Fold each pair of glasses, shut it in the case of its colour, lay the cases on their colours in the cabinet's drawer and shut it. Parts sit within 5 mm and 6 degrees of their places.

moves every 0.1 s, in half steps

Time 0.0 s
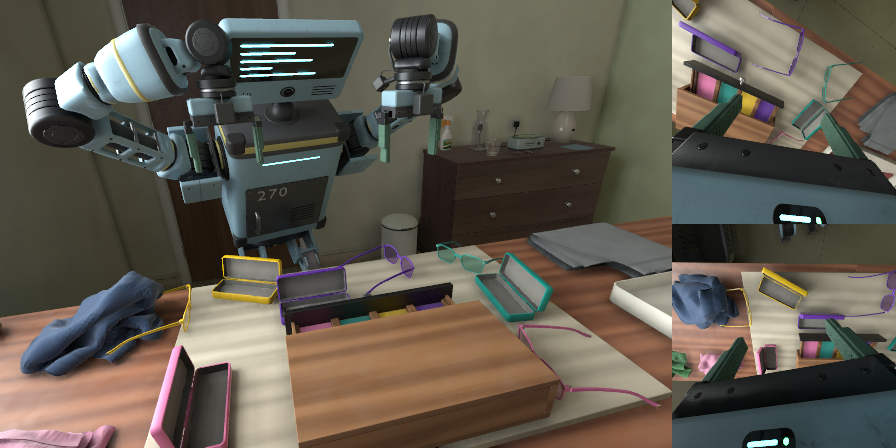C524 R446536421501600500590499543110e373508416 L537537428500600500590500544110e569504496

L500500500500500500460
L499508504500500500460
L499518508500500502460
L499540518499500504460
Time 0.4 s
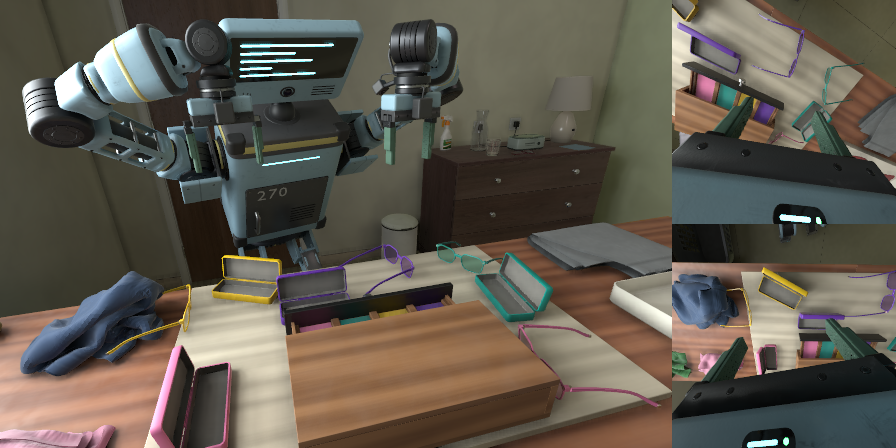C524 R446536421501600500590499543110e373508416 L537540429499600500590501544074e570505496

L494562531497498505460
L493580539497498506467
L494588541499498506500e543536534
L492590544499498508500e539536535
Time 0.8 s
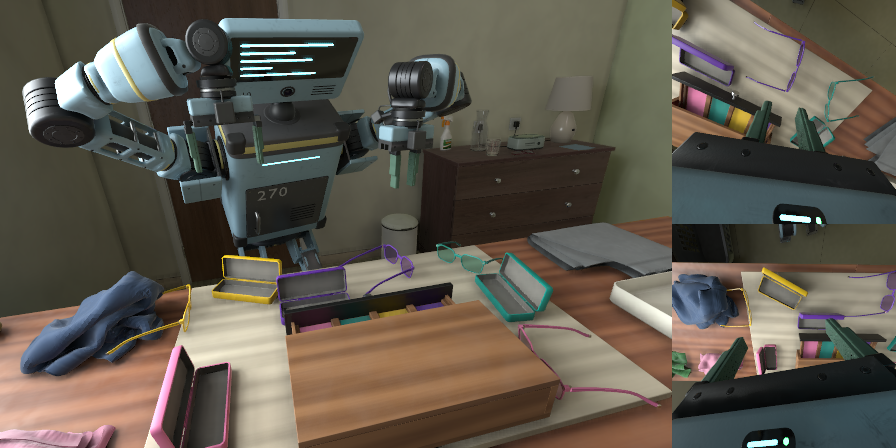C524 R446536421501600500590499543110e373508416 L535555436496600498589505545034e579512503

L492590544497498508500e537540535
L492590544497498508500e535544533
L492590544497498506500e533546532
L492588544499498506500e528542530
